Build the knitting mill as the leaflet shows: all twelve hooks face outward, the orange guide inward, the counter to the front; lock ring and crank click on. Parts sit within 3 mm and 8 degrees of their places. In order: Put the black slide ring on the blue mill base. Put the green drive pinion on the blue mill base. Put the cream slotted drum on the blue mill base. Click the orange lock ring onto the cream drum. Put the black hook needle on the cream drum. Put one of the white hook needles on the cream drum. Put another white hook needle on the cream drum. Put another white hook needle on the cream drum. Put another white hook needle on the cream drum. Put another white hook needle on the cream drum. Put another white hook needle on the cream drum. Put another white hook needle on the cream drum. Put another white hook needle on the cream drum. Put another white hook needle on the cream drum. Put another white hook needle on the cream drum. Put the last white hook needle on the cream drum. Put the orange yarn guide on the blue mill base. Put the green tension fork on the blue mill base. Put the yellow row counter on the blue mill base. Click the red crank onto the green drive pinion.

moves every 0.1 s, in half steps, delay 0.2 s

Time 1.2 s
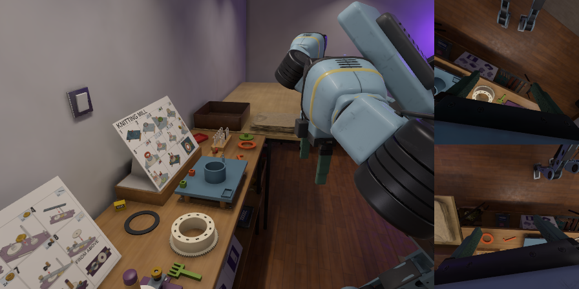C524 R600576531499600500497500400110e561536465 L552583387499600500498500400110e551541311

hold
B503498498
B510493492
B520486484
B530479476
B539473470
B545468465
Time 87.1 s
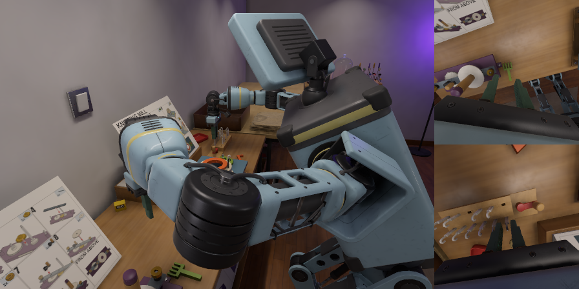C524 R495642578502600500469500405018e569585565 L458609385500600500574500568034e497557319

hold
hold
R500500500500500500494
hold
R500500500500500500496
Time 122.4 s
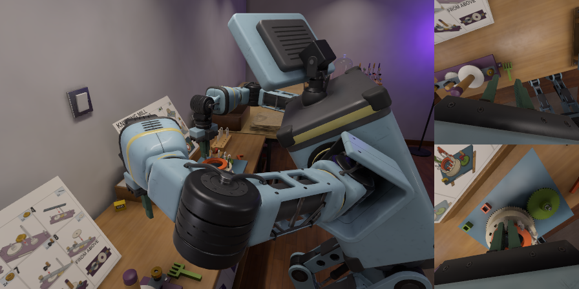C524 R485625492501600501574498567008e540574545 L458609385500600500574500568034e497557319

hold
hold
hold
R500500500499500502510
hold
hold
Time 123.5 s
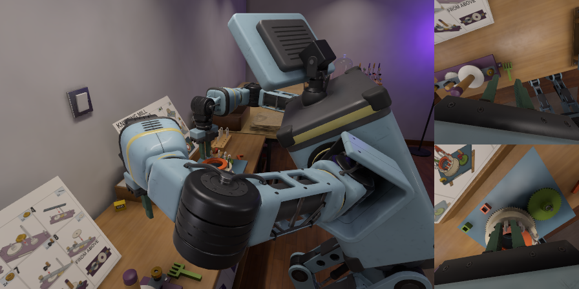C524 R485625492500600501574499567018e540575545 L458609385500600500574500568034e497557319

R510464586500488500500
R514496606500484500500
R515516616500484500500
R515526616501484498500
R515528616501482498500
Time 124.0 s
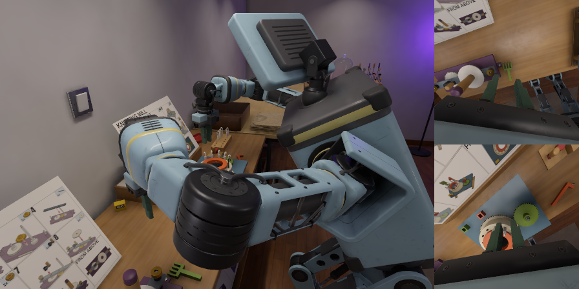C524 R487614509500600500569499573018e549570552 L458609385500600500574500568034e497557319

R514528614502482501500
R514528614502484501500e553508528
R514526614500484500500
R514526614500482500500
R515530616501482498500
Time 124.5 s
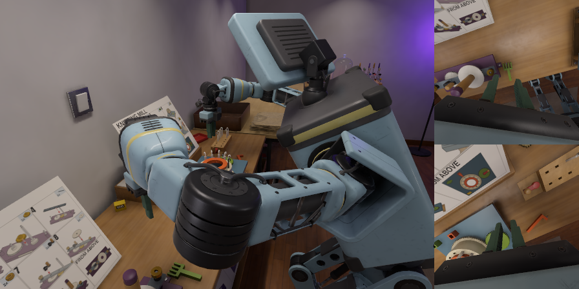C524 R492622540501600500556499583018e564575562 L458609385500600500574500568034e497557319

R514528614502484501500
R515528613502484501500
R516528611502484501500
R513526607500484500500
R511522592500486500500
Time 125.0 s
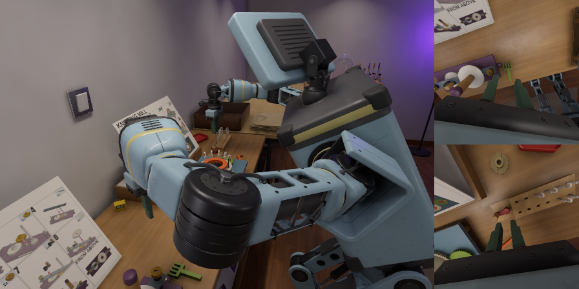C524 R496629571501600500542500591018e572578566 L458609385500600500574500568034e497557319

R508516571503488499500
R503510544503492499500
R500506519
R501502503
hold
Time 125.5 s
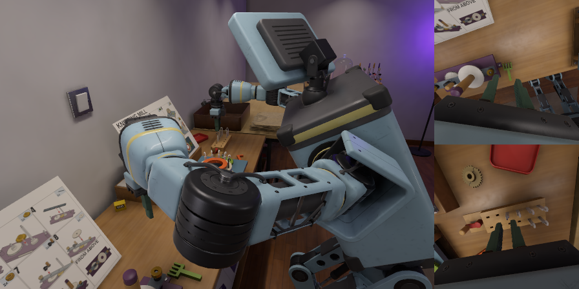C524 R500635592502600500531500595018e570581565 L458609385500600500574500568034e497557319

hold
R497512501
R496526500
R497536498
R498536499
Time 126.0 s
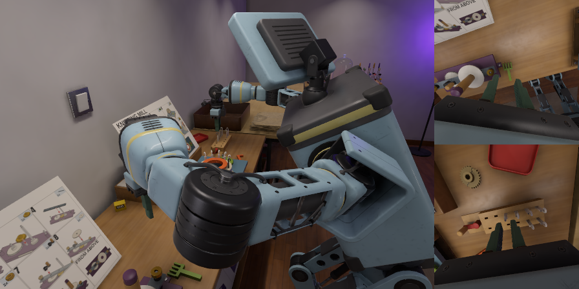C524 R500636593502600500531499595018e570581565 L458609385500600500574500568034e497557319

R500532500
R500526500
hold
R498504499
hold
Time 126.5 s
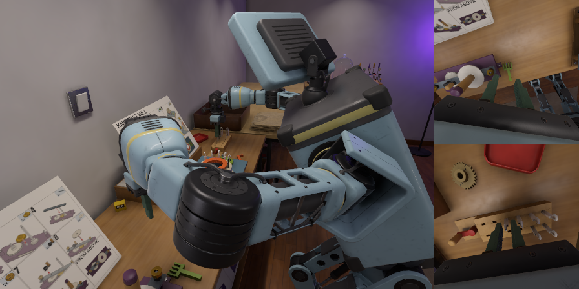C524 R499645593502600500531499595018e570585565 L458609385500600500574500568034e497557319

R500500500
R500500500500500500494
hold
R500500500500500500494
R500500500500500500496
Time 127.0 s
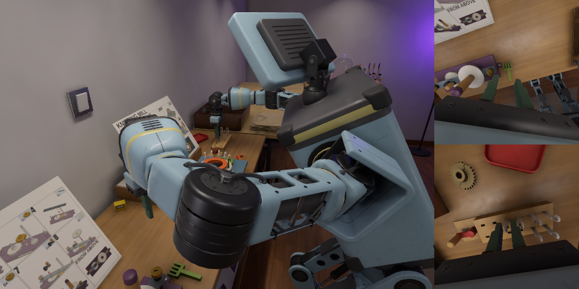C524 R499645593502600500531499595016e569585565 L458609385500600500574500568034e497557319

R500500500500500500497
hold
R500496500500500500497
R500472500
R499446497e508472503
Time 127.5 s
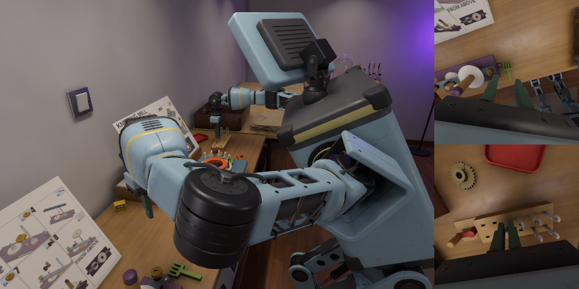C524 R499645593502600500531499595008e569585565 L458609385500600500574500568034e497557319

R499430476
R496426450500500500500
R489434423
R486450404
R486456394
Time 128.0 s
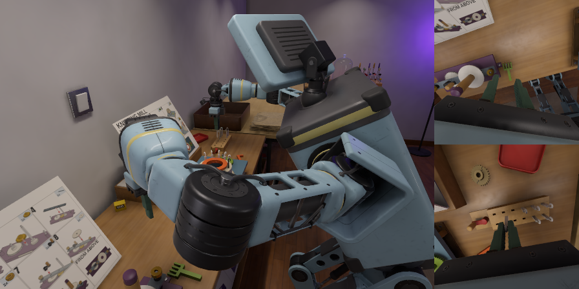C524 R498629585501600500531499595008e571579566 L458609385500600500574500568034e497558319

R487456393
R486456394
R485458392e477478488
R485458392499500502500
R486458394
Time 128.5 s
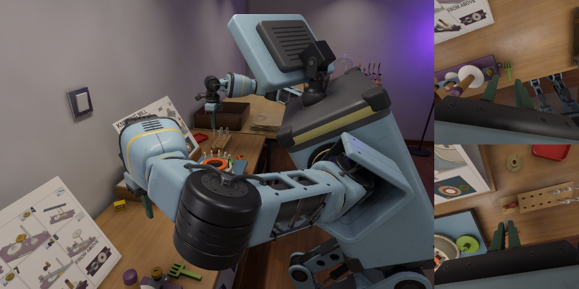C524 R494617557501600501531499595008e569575565 L458609385500600500574500568034e497558319

R486460394
R486458394
R487458393
R485462392e447470460
R485466392e448468456
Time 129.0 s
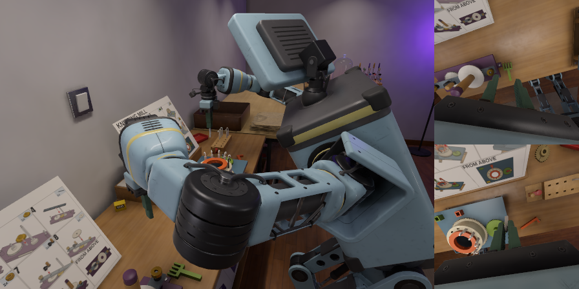C524 R489606529500600501532499595008e559569559 L458609385500600500574500568034e497557319

R486474390
R484490389
R483506391
R487532407
R491556428
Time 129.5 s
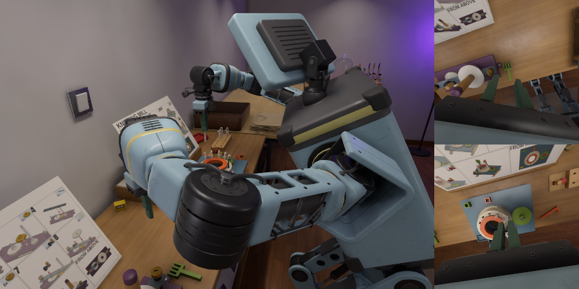C524 R485599499500600502531498595008e544562547 L458609385500600500574500568034e497557319

R495564459
R497554482
R500532496
hold
R499500502
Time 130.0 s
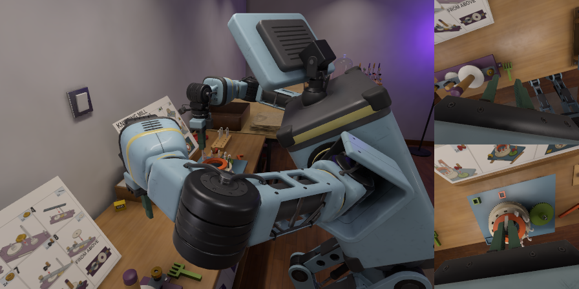C524 R483613485501600502531498595008e536567539 L458609385500600500574500568034e497557319

hold
hold
R496502502498500499500
R493502503
R491504504497500501500
R491504504
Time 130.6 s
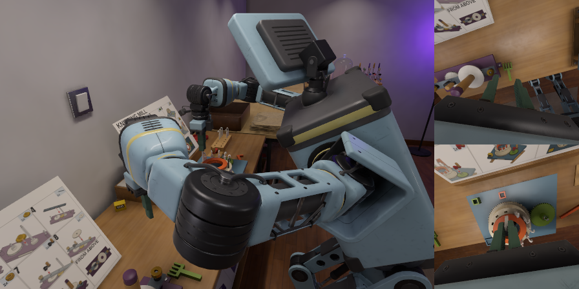C524 R483613486501600501531499595008e536568539 L458609385500600500574500568034e497557319

R493506503
R497510501
R498512499
R500512500
R500510500
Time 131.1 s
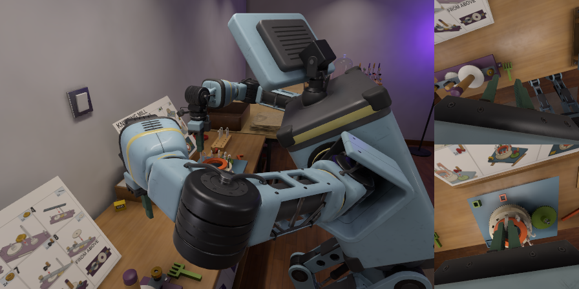C524 R481615486500600500531500595008e536569539 L458609385500600500574500568034e497557319

R500510500
R500510500
R500512500
R500512500
R500512500
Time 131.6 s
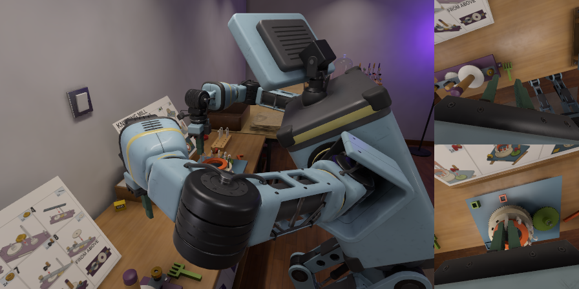C524 R481618486500600500531500595008e535571539 L458609385500600500574500568034e497557319

R500510500
R500510500
R500510500
R500512500
R500512500
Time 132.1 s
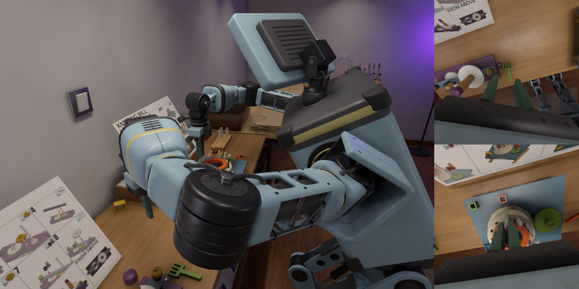C524 R481621486500600500531500595008e536572540 L458609385500600500574500568034e497557319

R500510500
R500510500e500498500
R500510500
R500510500
R500510500
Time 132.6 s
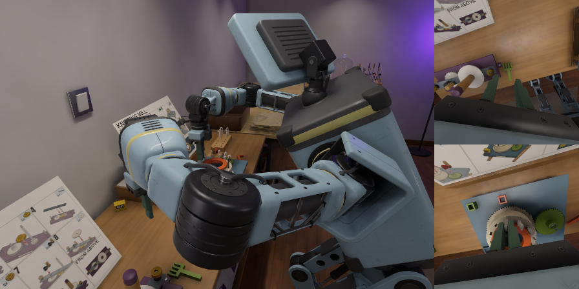C524 R481624486500600500531500595008e536573540 L458609385500600500574500568034e497557319

hold
hold
hold
R500500500500500500510
hold
hold
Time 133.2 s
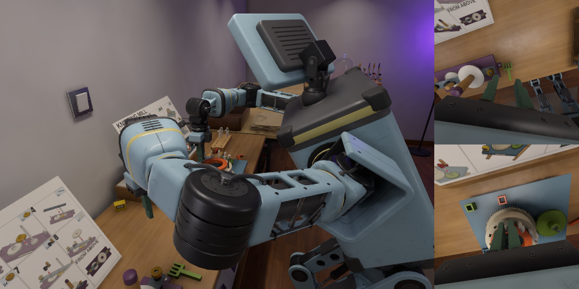C524 R481626486500600500531500595008e536574540 L458609385500600500574500568034e497557319

hold
R500486500
R500458500
R503442521
R509444553
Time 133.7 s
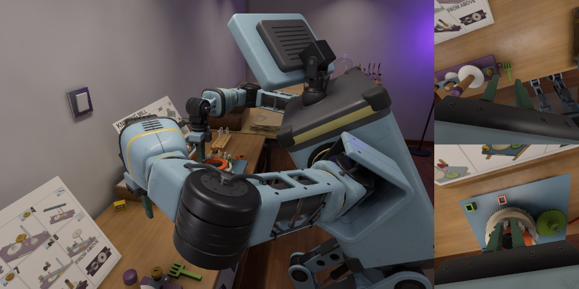C524 R481625486500600500532500595018e536574540 L458609385500600500574500568034e497558319

R514464587
R517492605
R518514615
R518524615501500498500e560514551
R518526615e561508545
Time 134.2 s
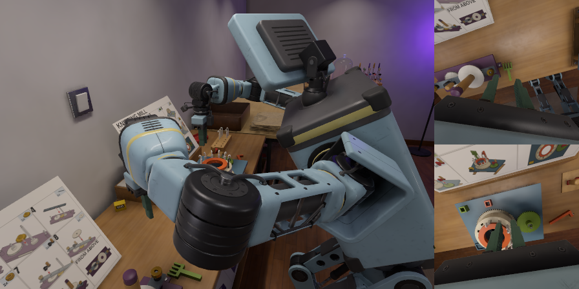C524 R484614503500600500532500595018e544570549 L458609385500600500574500568034e497558319

R518524615
R518524615
R521528614
R518524615
R518524615
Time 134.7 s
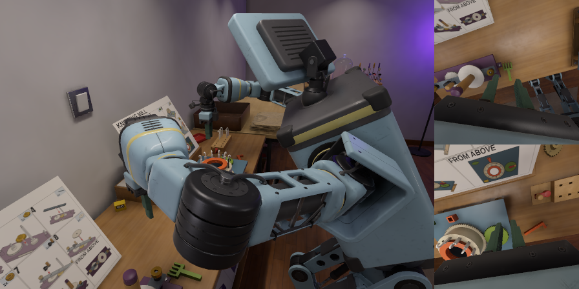C524 R489621534501600499531500595018e560574560 L458609385500600500574500568034e497557319

R518526615
R520526616
R520526616501500498500
R518524615e512502503
R517524612
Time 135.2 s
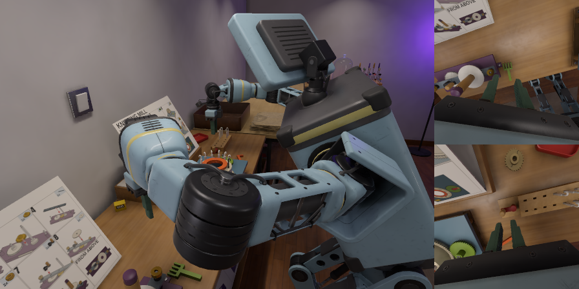C524 R495628565501600499531501595018e571578565 L458609385500600500574500568034e497557319

R516522607
R516522592
R511516573503498499500
R506510546
R501504517
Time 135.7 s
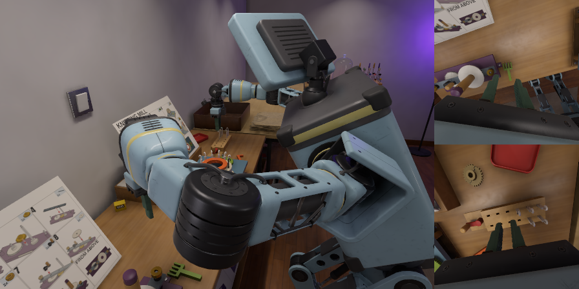C524 R500634594502600498531501595018e570580565 L458609385500600500574500568034e497557319

hold
hold
hold
R497514501502502501500
R497528501
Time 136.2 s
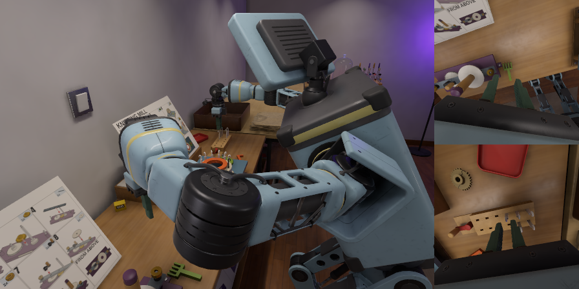C524 R501635599502600499531500595018e568580564 L458609385500600500574500568034e497557319

R500536500
R500536500
R500530500
R500524500
R500514500
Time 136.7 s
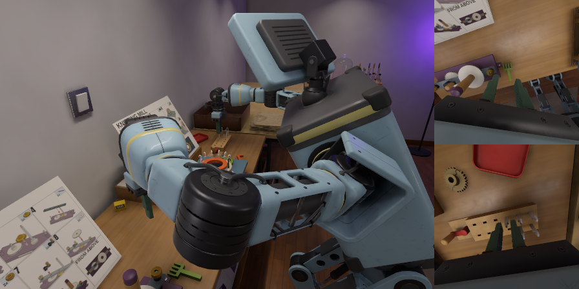C524 R501642600502600500531499595018e568583564 L458609385500600500574500568034e497557319

hold
hold
R500500500500500500494
hold
R500500500500500500496
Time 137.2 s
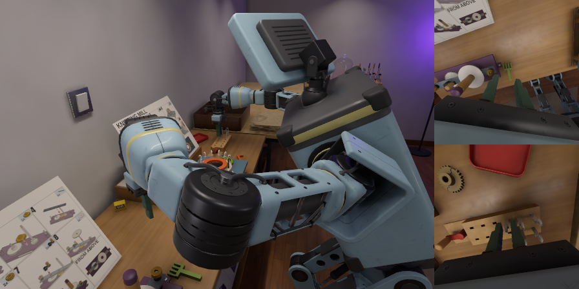C524 R501645600502600500531499595018e568584564 L458609385500600500574500568034e497557319

hold
R500500500500500500497
hold
R500494500
R500472500
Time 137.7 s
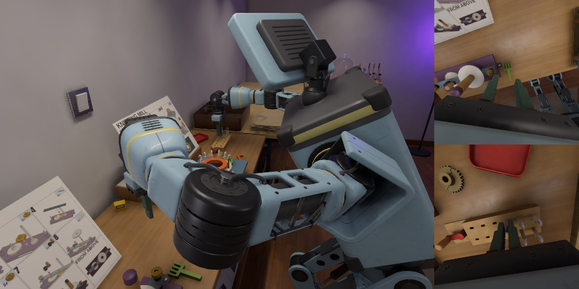C524 R501645600502600500531499595008e568584564 L458609385500600500574500568034e497557319

R500448496
R497430475500498500500
R492426448500494500500
R488438422500490500500
R486452402500488500500e518478504
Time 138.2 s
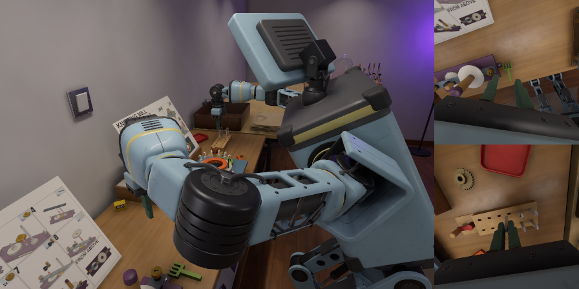C524 R501634596502600500530499595008e570581565 L458609385500600500574500568034e497557319

R484460393500488500500
R483462391498486499500
R483462391498486499500
R483462391499486502500
R486462390499486502500
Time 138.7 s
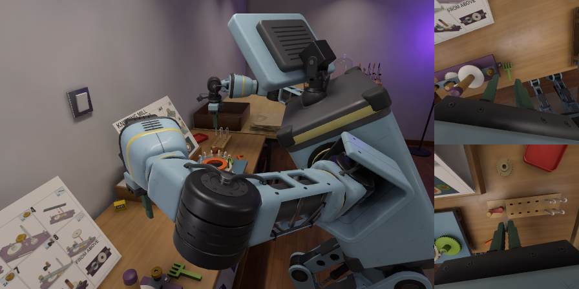C524 R496621569502600501519499598008e572575566 L458609385500600500574500568034e497557319

R485462392498488499500e467478484
R483462391498488499500e459476479
R483462391498486499500e455478474
R485462392498486499500e454476471
R487462393500488500500
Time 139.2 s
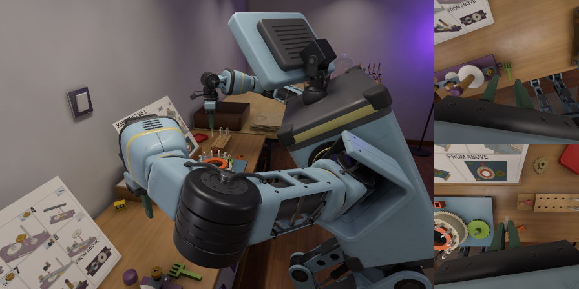C524 R492610540501600501507499600008e565570562 L458609385500600500574500568034e497557319

R485462392500486500500
R483466391500486500500
R483472391500486500500
R484480389498486499500
R484494386497486501500
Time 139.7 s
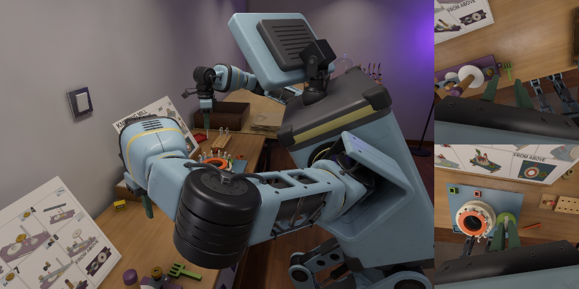C524 R487601511501600502494498600008e550564552 L458609385500600500574500568034e497557319

R483510391499488502500
R487538407500490500500e455506448
R490560430500492500500e467516463
R494564461500494500500
R498554485
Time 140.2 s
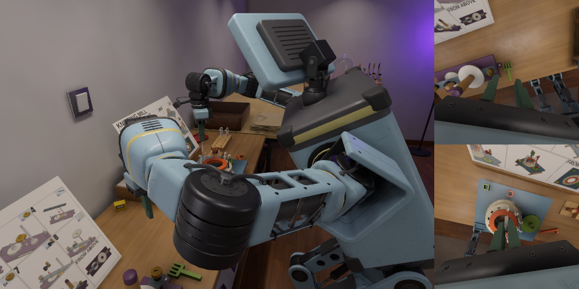C524 R482604483501600502483498598008e536562537 L458609385500600500574500568034e497557319

R499534497
hold
hold
hold
R498500499497500501500
R495502497
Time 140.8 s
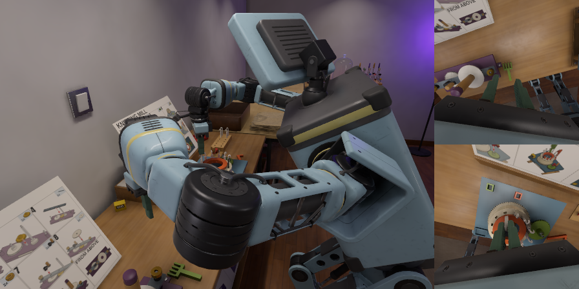C524 R482614480501600502481498598008e533567535 L458609385500600500574500568034e497557319

R492506497496498500500
R492508497
R496510500
R498510499
R501512498
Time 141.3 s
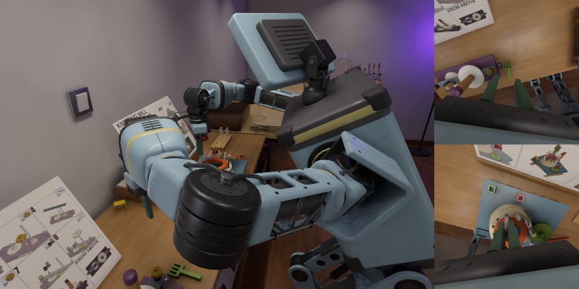C524 R480615479500600499480501598008e533568535 L458609385500600500574500568034e497557319

R501512498
R500512500
R499510502
R500510500
R500510500
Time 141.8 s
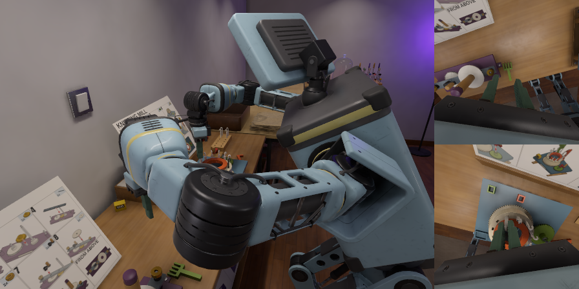C524 R480618479501600499480501598008e532570535 L458609385500600500574500568034e497557319

R500512500
R500512500
R500510500
R500510500
R500512500
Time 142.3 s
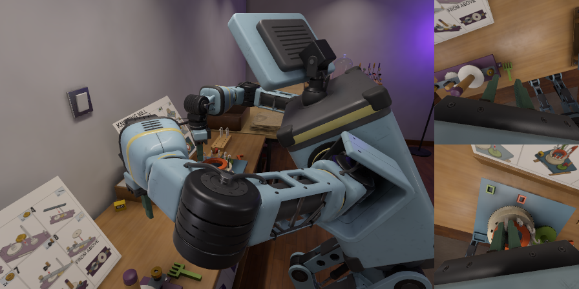C524 R480621479500600499480501598008e532572535 L458609385500600500574500568034e497557319

R500512500
R500512500
R500512500
R500510500
R500510500
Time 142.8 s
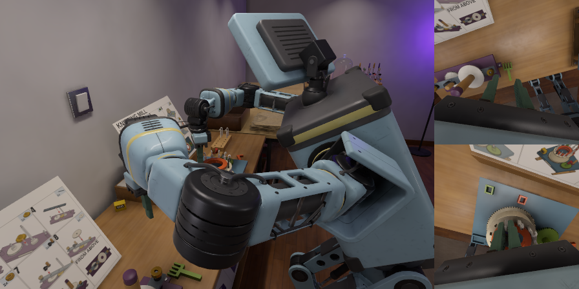C524 R480624479500600499480501598008e532573535 L458609385500600500574500568034e497557319

R500510500
hold
hold
hold
R500498500500500500510
hold
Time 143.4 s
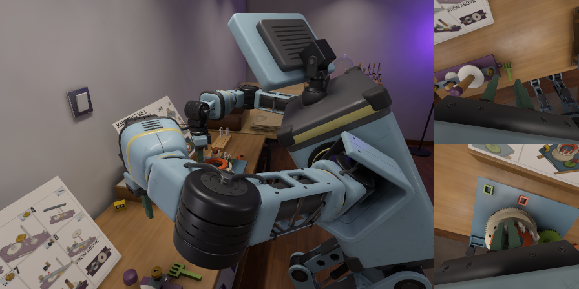C524 R480626479501600499480501598008e532574536 L458609385500600500574500568034e497557319

R500500500
hold
R500486500
R500458500
R504440519500502500500
R513438551500506500500
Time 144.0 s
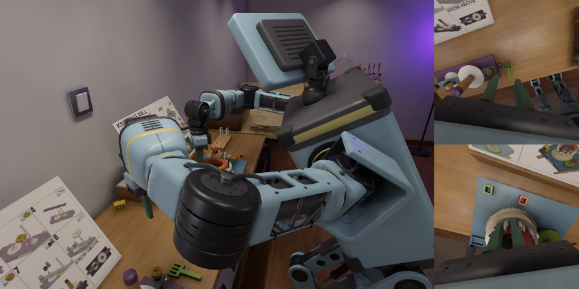C524 R480625479501600499480501598018e532574536 L458609385500600500574500568034e497557319

R519458583500510500500
R524488605500512500500
R525510615501514498500
R527520616501514498500e567508563
R528524614501512498500
